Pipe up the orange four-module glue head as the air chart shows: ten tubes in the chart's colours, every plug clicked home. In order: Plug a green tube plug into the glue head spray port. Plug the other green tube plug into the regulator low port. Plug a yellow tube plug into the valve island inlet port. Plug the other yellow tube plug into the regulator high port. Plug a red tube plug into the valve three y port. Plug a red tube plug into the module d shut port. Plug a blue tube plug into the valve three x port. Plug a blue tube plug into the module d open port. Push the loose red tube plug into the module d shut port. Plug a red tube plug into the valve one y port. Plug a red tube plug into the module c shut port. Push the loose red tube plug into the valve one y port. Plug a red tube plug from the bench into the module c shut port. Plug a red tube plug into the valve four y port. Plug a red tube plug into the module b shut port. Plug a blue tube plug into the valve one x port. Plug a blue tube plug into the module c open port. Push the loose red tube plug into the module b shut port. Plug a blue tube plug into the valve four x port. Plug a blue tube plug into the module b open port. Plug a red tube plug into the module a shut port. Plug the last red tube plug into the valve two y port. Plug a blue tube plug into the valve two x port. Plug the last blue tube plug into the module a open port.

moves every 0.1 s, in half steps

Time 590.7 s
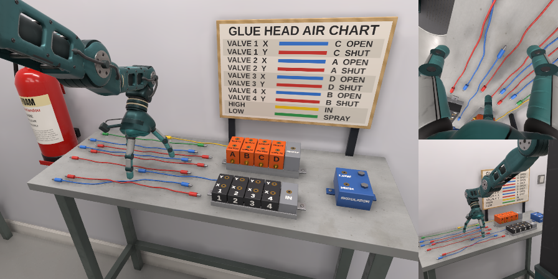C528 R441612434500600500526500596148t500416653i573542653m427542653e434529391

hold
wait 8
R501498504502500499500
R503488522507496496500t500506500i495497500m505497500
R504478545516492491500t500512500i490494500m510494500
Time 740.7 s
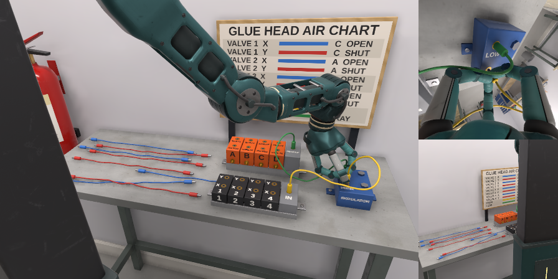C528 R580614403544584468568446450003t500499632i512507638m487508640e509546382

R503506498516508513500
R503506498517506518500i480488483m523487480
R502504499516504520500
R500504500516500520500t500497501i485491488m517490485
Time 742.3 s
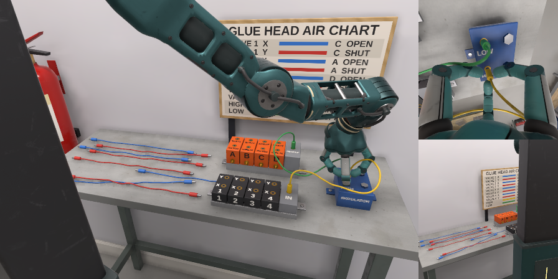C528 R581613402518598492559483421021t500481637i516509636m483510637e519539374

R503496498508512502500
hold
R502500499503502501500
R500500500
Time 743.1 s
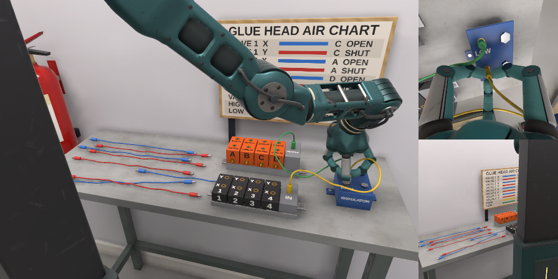C528 R582612401517598495555487418012t500486637i513507636m488507637e519540373

Rt500504500i496498500m505497500
Rt500504500i499500500m501500499
Rt500502499i497498498m504498497
Rt500507495i490494493m511494492
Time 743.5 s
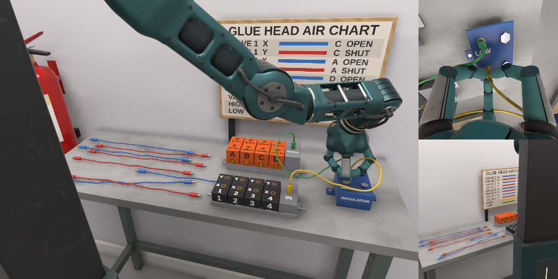C528 R581612401517598495555487418008t500489637i512507637m489506637e519540373

Rt500511491i484491487m517490486
Rt500512490i482490485m518489484
R500502500i483490486m518490485
R500506500
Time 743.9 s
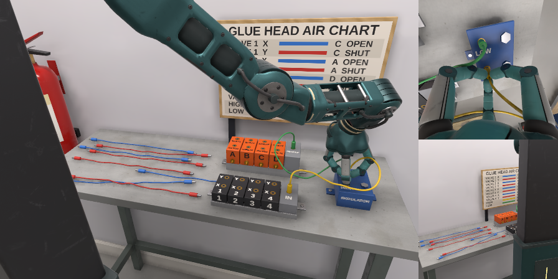C528 R581613401517598495555487418007t500489636i511506636m489506637e519540373

R500510500
R500514500
R500516500
R502520499
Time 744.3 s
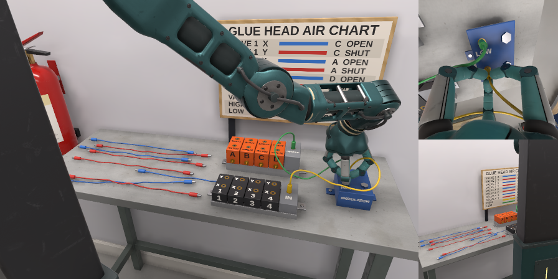C528 R581613402517598496555487418007t500489636i511506636m489506636e520539373

R502522499
R500524500
R500524500
R500524500
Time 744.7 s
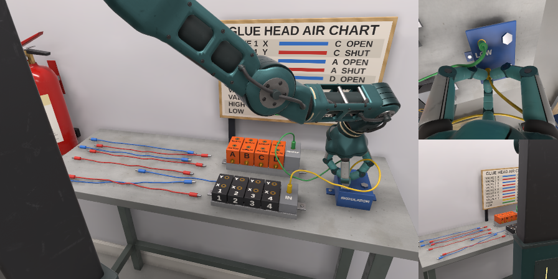C528 R582615402517598496555487418007t500489635i511506636m489506636e520538373

R500526500
hold
hold
R499512498t500514491i481489484m521488483
